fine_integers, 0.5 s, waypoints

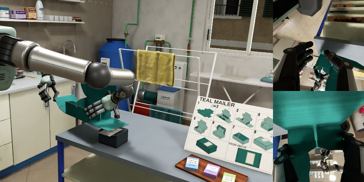R 516 -241 164, -4 77 -64, -100 -1 6, 126, tips 0 -88 137, 23 66 147, 0 76 145, -23 77 145. L 454 125 162, -19 -57 -80, 97 0 -24, 30, tips 0 25 145, 23 -23 147, 0 -23 147, -23 -23 146. Base. Camera -409 -1284 639, 74 63 -25, 66 -75 5
51605,-24120,16374,-16992,17342,8522,12610,0,-8824,13727,2303,6594,14730,0,7600,14485,-2303,7663,14488,45427,12515,16208,18692,20213,-8459,2960,0,2459,14497,2303,-2314,14702,0,-2270,14703,-2303,-2269,14634,0,0,0

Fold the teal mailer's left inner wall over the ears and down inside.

51642,-23228,16487,-17165,17267,8572,12610,0,-7582,14303,2303,6684,14605,0,6943,14712,-2303,6497,14910,45575,13216,16084,18684,20148,-8548,3084,0,2561,14569,2303,-2303,14708,0,-2259,14709,-2303,-2259,14639,718,-3825,338
